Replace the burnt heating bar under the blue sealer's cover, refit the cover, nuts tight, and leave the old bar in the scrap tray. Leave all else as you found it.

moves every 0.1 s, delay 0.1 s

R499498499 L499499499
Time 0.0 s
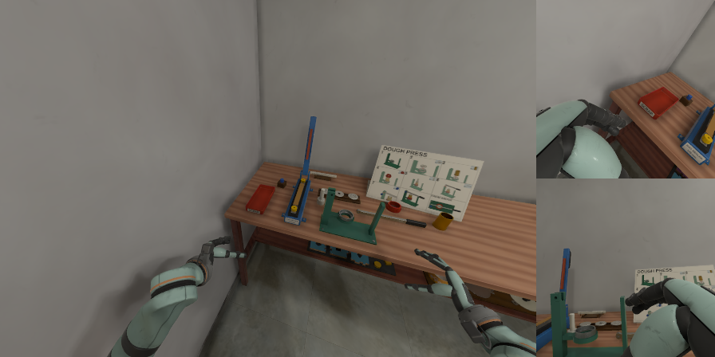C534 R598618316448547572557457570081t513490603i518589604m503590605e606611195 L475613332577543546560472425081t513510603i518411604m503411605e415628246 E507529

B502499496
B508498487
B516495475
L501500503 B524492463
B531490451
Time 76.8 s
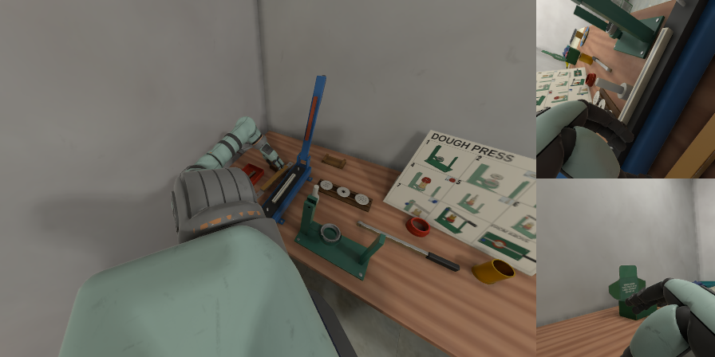C548 R624612185539547579588457482081t513490603i518589604m503590605e522605121 L499637394520596522423501564038t513486605i517435605m503436605e442594337 E568546

hold
hold
L500513499t500497500m500501500
L500526500t500492499i500504500m500502500
L500526500t500497500i500501501m500501500
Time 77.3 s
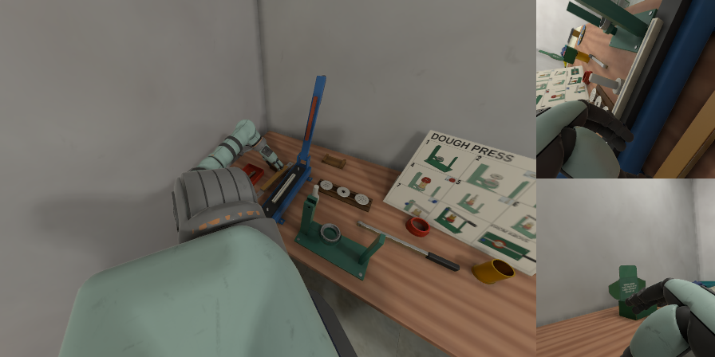C548 R624612185539547579588457482081t513490603i518589604m503590605e522606121 L499641395520595524424500564038t513486605i517435605m503436605e444596337 E568546

L500522499t500492499i500505500m500503500
L500518499t500503500i501500500m500501500
L499514499t500503500
L500512499i500499500m500499500
L500511500t500498500i500503500m500503500
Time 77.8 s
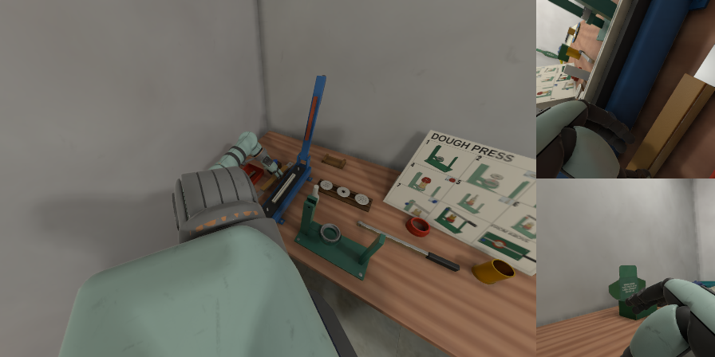C548 R624612185539547579588457482081t513490603i518589604m503590605e522605121 L499653395520595523424500565031t513482604i518438605m503438605e449601336 E568546

L500506500t500495500i500505500m500505500
Li500505500
L500499499t500496500i500505500m500505500
Lt500496500i500505500m500505500
Lt500496500i500505500m500505500
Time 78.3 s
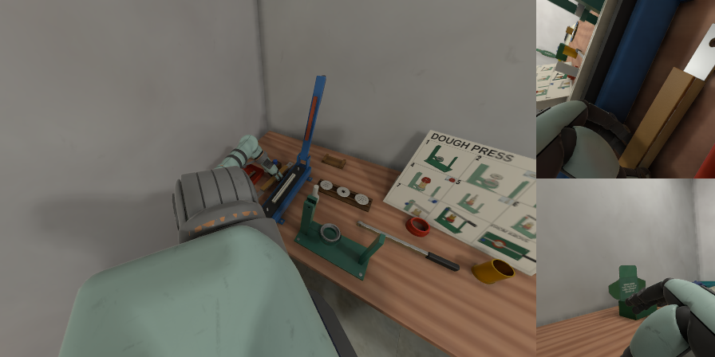C548 R624612185539547579589457482081t513490603i518589604m503590605e522606121 L499657395520595524424500564024t513479604i518442605m503443605e450602336 E568546

Lt500501500i500506500m500500499
Lt500497499i500502499m500502499
Lt501490497i500505498m500504498
Lt501483495i499508497m500506498
Lt501482495i499510497m500506498
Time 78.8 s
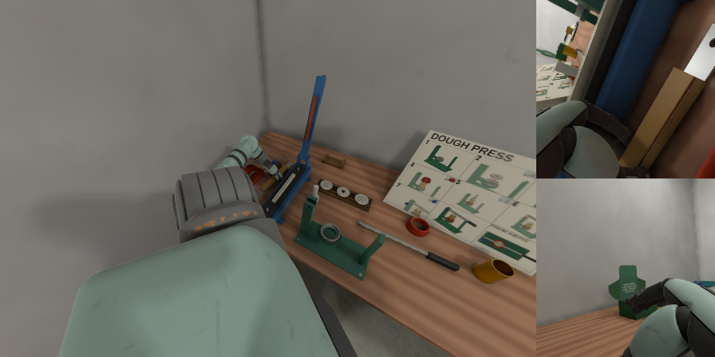C548 R624612185539547579589457482081t513490603i518589604m503590605e522606121 L499657395520595524424500564020t513478604i518445605m503445605e450602335 E568546

L500497500t501484495
L500486500
L500473499t501487497i500509498
L499462497t500490498i500507498m500505499
L497456494t500488497i500508498
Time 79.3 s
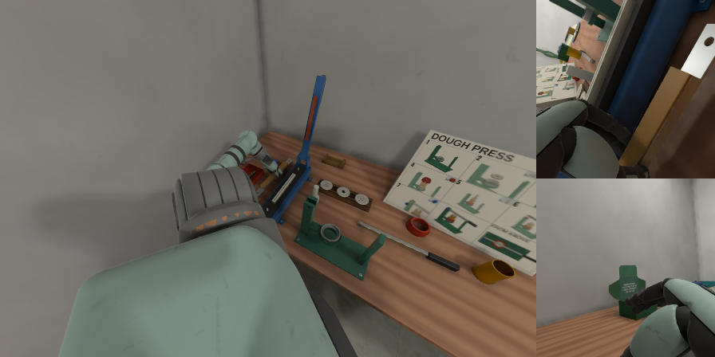C548 R624612185539547579589457482081t513490603i518589604m503590605e522605121 L499649394520595524423500564019t513477604i517445605m503445605e447600335 E568546

L491461484500498499500t501486496i500509497m501506498
L488468473500495499500t501484495i500510497
L491478464500493500500e470500471
L499488459500494500500
L514497461499496499500
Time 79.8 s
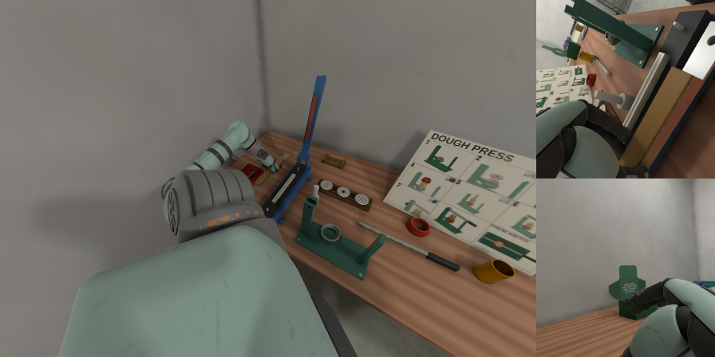C548 R624612185539547579588457482081t513490603i518589604m503590605e522605121 L495632382517595526419499558019t513477604i518446605m504445605e432594328 E568546

L526503467
L530505474
L527505481
L516503490
hold
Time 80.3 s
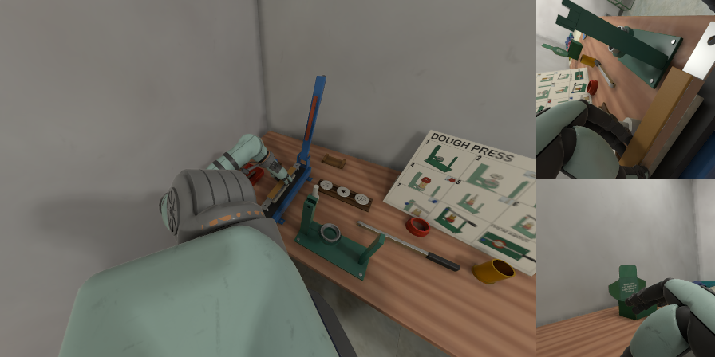C548 R624612185539547579589457482081t513490603i518589604m503590605e521606121 L507635367517595526417500556019t513477604i518446605m504445605e431599321 E568546

hold
hold
hold
L501503500501500498500
L502507501501500496500e506512491
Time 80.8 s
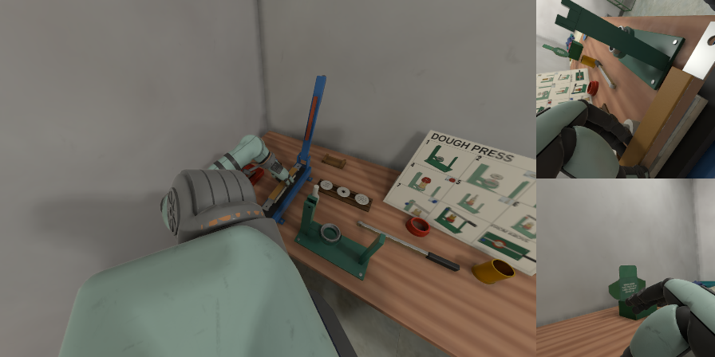C548 R624612185539547579588457482081t513490603i518589604m503590605e522606121 L508635367518595526417500556019t513477604i518446605m504445605e431600321 E568546

L501507501
L500505500
L500505499
L500505499
L500506500
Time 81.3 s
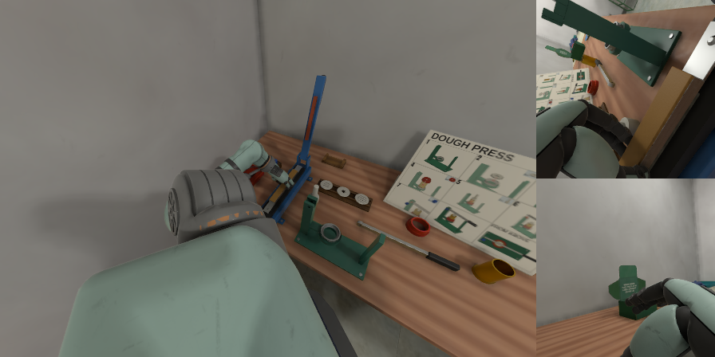C548 R624612185539547579588457482081t513490603i518589604m503590605e522606121 L508639367521594526417503556019t513477604i518446605m504445605e434604318 E568546

L500507500
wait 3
L500500500
hold
Lt501492498i500505499m500504499
Lt501500500i500500501m500501500
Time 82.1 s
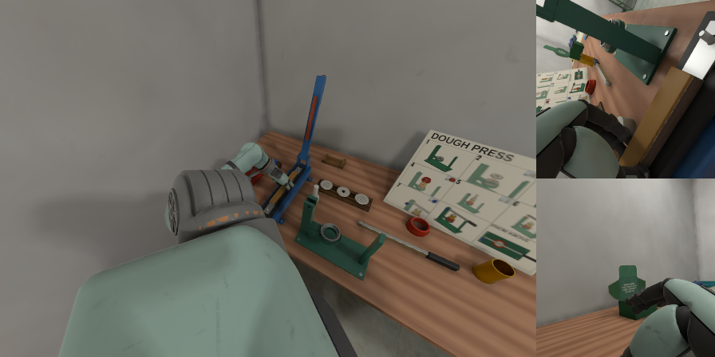C548 R624612185539547579588457482081t513490603i518589604m503590605e522606121 L509641367521594526417503556020t513478604i518446605m504445606e434605317 E568546

Lt500501500i500499500m500499500
Lt500501500i500498500m500498500
L500496500t500501500i500497500m500497500
L500488500t500502500i500496500m500497500
L500482500t500508500i500491500m500491500
L500481500t500510500i500489500m500489500
L500486499t500508500
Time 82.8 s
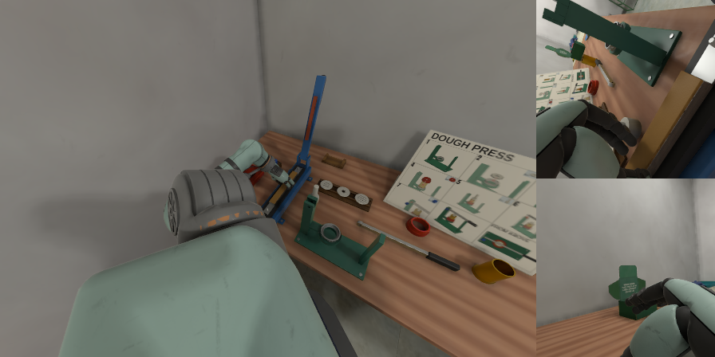C548 R624612185539547579588457482081t513490603i518589604m503590605e522606121 L508637367521594526417503556028t513481605i518441605m504441606e433603319 E568546

hold
L500498500
hold
hold
L498486499t500498500i500501500m500501500
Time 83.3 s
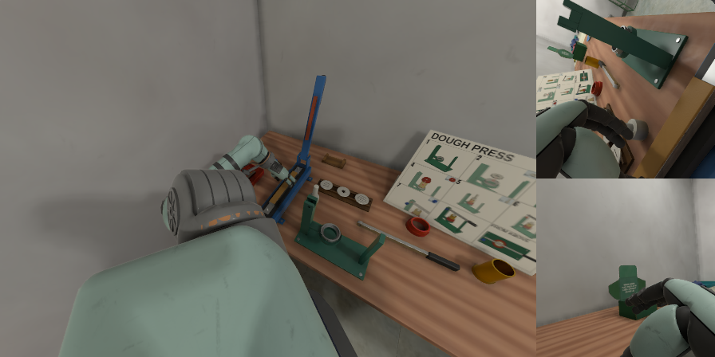C548 R624612185539547579588457482081t513490603i518589604m503590605e522606121 L508634367521594526417503556045t513489605i518432606m504431606e432601320 E568546

L493476498t500493499i499504499m500502499e491490502
L477484495501500500500t500497500i500502500m500503500
L461496491t500496500i500502500m500502500
L455503489501500500500t501492499i500506499m500504499
L454507489t500499500i500501500m500501500
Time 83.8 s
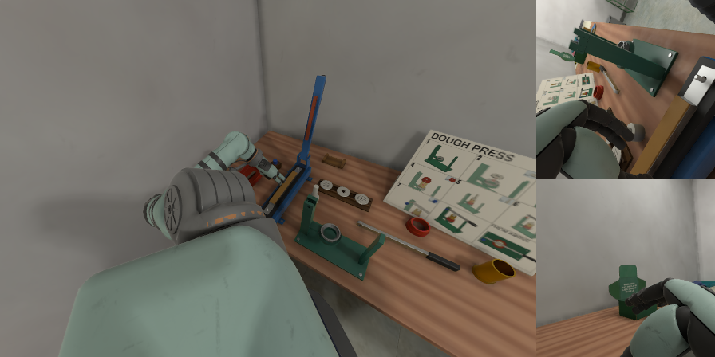C548 R624612185539547579589457482081t513490603i518589604m503590605e522605121 L496628364521594527417502556038t513485604i518435605m504434605e424597315 E568546

L456512490501500501500t500502500m500501500e486498467
L459518491e492502469
L468523492501500501500i500499500
L479523495
L490514497
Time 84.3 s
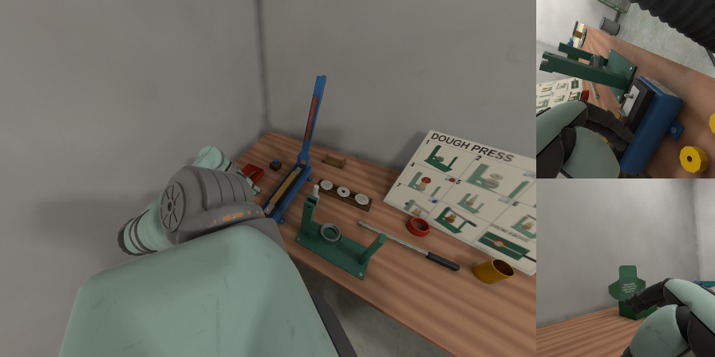C548 R624612185539547579588457482081t513490603i518589604m503590605e522606121 L474639360521593530417501556037t513485604i518436605m504435605e418597297 E568546

L497504499
hold
hold
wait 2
L501499501
hold
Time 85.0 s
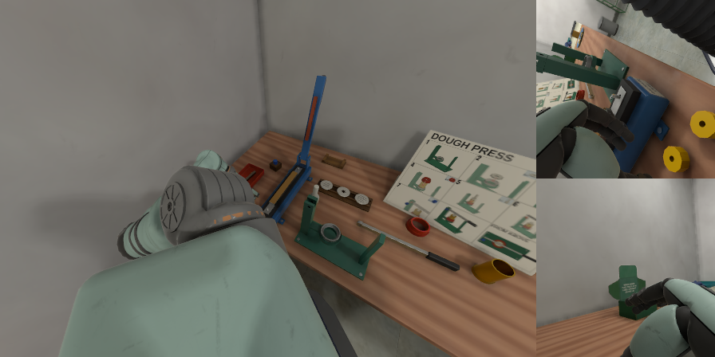C548 R624612185539547579588457482081t513490603i518589604m503590605e522606121 L473641359520593530417500556037t513485604i518436605m504435605e418597296 E568546

hold
hold
L500512500
L499525500
L500524500
L500519499
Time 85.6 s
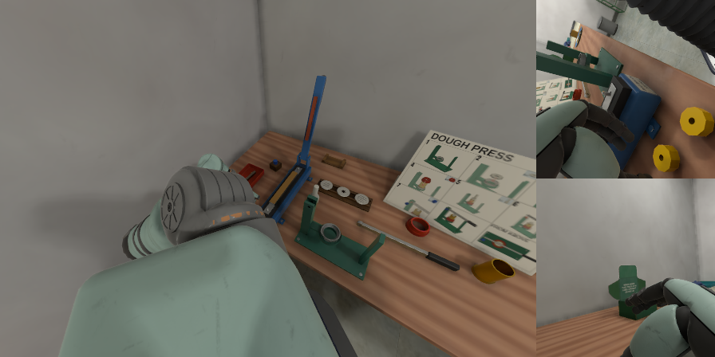C548 R624612185539547579588457482081t513490603i518589604m503590605e522606121 L473647360520593529417500556037t513485604i518436605m504435605e420600296 E568546

L500516499
L500514500t500497500i500502500m500503500e509510498
L501508500t500495500i500505500m500505500
hold
Lt500496500i500504500m500505500
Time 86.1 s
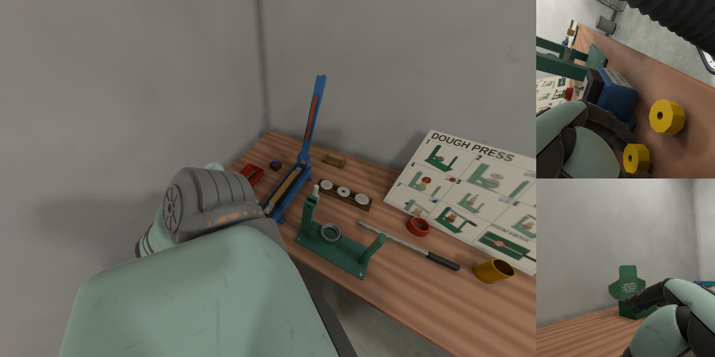C548 R624612185539547579588457482081t513490603i518589604m503590605e522606121 L473655359520593529417500556031t513482604i518439605m504439605e425605294 E568546

Lt500497500i500504500m500505500
Lt500497500i500504500m499505500
Lt500497500i500504500m499505500
Lt500501500i500505500m500505500
Lt500498500i500501500m500501500
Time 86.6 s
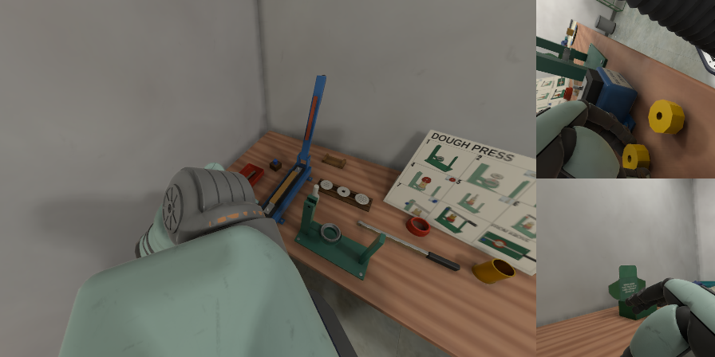C548 R624612185539547579588457482081t513490603i518589604m503590605e522606121 L473655359520593530417500556023t513479604i518443605m503444606e425605294 E568546

Lt501490498i500505499m500502499
Lt501481495i499508497m500503498
Lt502480494i499511496m500505497
Lt501481494i499513496m501508497
L500497501
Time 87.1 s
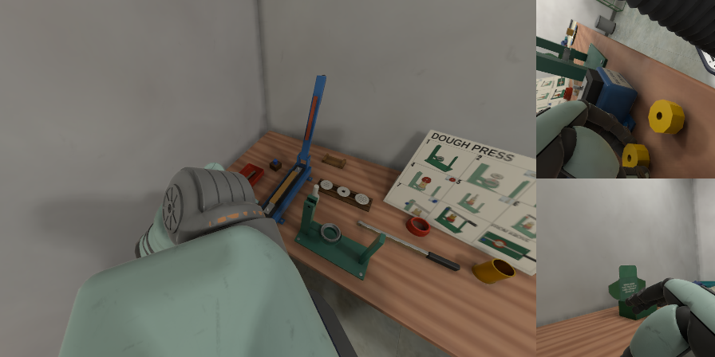C548 R624612185539547579588457482081t513490603i518589604m503590605e522606121 L473655359520593530417500556020t513477604i517444605m503445605e425605294 E568546

L500484500500499500500
L502470501500497500500m500507498
L508461505500495500500
L516457509500492500500
L525461515500491500500e498493518
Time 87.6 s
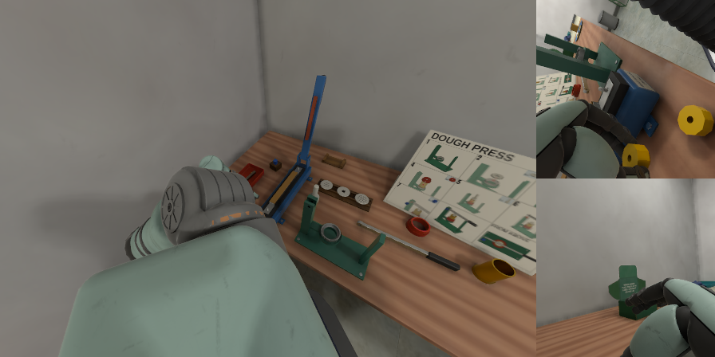C548 R624612185539547579588457482081t513490603i518589604m503590605e522606121 L475642361518593531414500551019t513477604i517445605m503446605e419598297 E568546

L532469520500491499500
L538480524500491499500
L542489526500492500500
L541494526501492500500e524510532
L539497525501491500500e527512527
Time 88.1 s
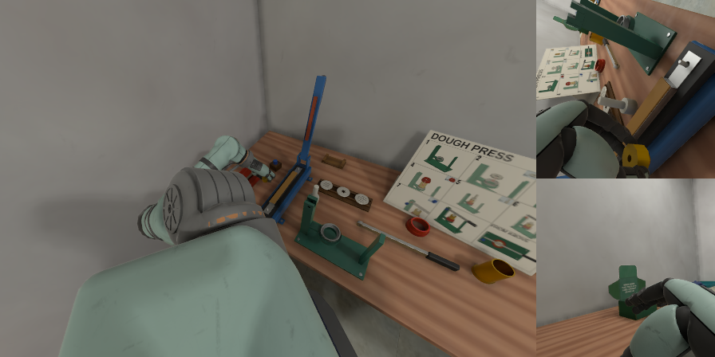C548 R624612185539547579588457482081t513490603i518589604m503590605e522606121 L492630371513594533407500537019t513477604i517445605m503446605e424599311 E568546

L540499525501491500500e529510528
L542499526501491499500e532508529
L543499527500491499500e535508528
L542500526500491500500e537507526
L535504522501492500500e533507518
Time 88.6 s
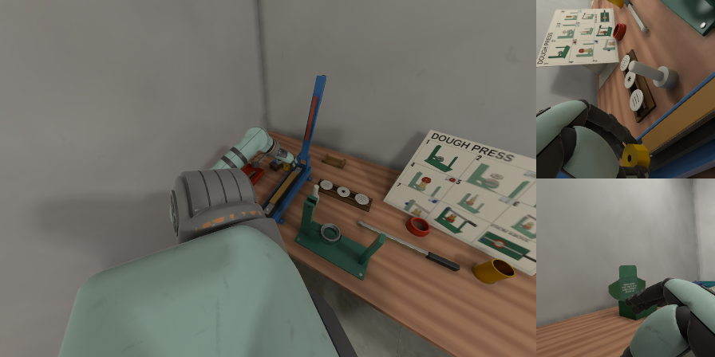C548 R624612185539547579588457482081t513490603i518589604m503590605e522606121 L515630386508594535402500521019t513477604i517445605m503446605e441603327 E568546

L526507516501493500500e526507509
L513505507
L503501501
hold
hold
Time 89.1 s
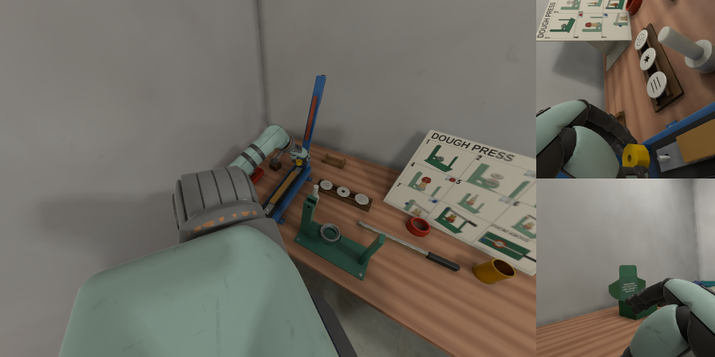C548 R624612185539547579589457482081t513490603i518589604m503590605e521606121 L526632393504593536401500511019t513477604i517445605m503446605e452606332 E568546

hold
L500499500
L500503500499500500500
L500510500498500499500
L499512500498500499500
